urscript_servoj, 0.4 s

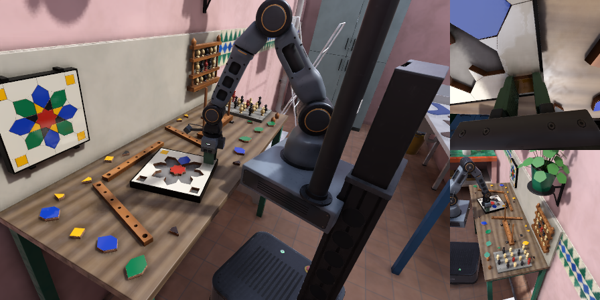R joints -30 29 132 1 19 1, 346 164 38, 0 1 -100, 47 -88 0, 25. Torso joints 510. Base. Camera -200 799 561, 52 -69 -50, -76 -64 10
servoj([-0.5192, 0.5014, 2.3012, 0.0101, 0.3317, 0.0231])
rq_move(187)
set_torso([0.510])
set_base([0.000, 0.000, 0.0000])

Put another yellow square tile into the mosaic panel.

servoj([-0.5197, 0.5023, 2.3005, 0.0098, 0.3313, 0.0239])
rq_move(147)
